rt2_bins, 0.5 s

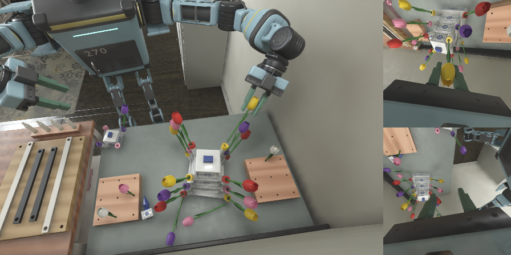R 512 -72 475, -16 54 -83, -99 -8 14, 52. L 637 448 380, 42 -56 -71, 61 76 -23, 27. Base. Camera 937 193 853, -52 11 -85, 26 96 -3

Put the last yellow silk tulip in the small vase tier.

0 128 128 128 128 128 128 133 139 112 108 135 131 128 196 128 128 128
